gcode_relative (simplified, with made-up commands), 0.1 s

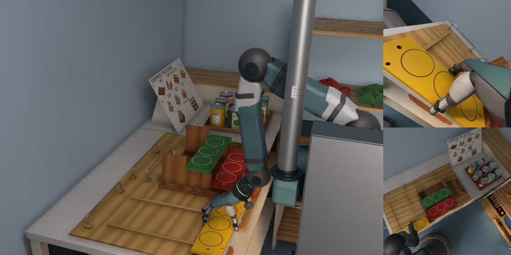R 52 383 30, 0 0 -100, 2 100 0, 93, tips 15 -7 124, 21 100 125, 4 101 125. Base. Camera -1205 61 969, 86 29 -41, 33 -94 1

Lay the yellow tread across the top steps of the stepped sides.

G91 G1 X-0.5 Y3.7 Z8.0 A0.0 B0.0 C0.0 S77.6
